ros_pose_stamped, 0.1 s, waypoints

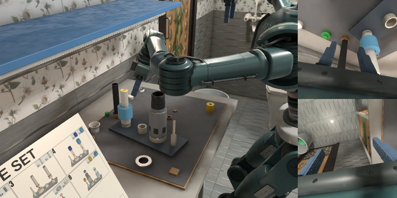R 309 -298 1191, 0 0 -100, 0 100 0, 110. L 535 207 990, 32 12 -94, -33 94 1, 49. Base. Camera 67 1016 1427, 40 -79 -46, -89 -45 -1
right_pose: {position: {x: 0.3090, y: -0.2976, z: 1.1908}, orientation: {x: 0.000, y: 1.000, z: 0.000, w: 0.000}}
right_gripper: {position: 0.1100}
left_pose: {position: {x: 0.5354, y: 0.2069, z: 0.9899}, orientation: {x: -0.165, y: 0.971, z: 0.034, w: 0.171}}
left_gripper: {position: 0.0487}
base: {forward: 0.0000, left: 0.0000, turn_left: 0.000}

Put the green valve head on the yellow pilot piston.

right_pose: {position: {x: 0.3089, y: -0.2968, z: 1.1902}, orientation: {x: 0.000, y: 1.000, z: 0.000, w: 0.000}}
left_pose: {position: {x: 0.5746, y: 0.1859, z: 0.9555}, orientation: {x: -0.233, y: 0.946, z: 0.055, w: 0.220}}
base: {forward: 0.0002, left: -0.0001, turn_left: 0.000}
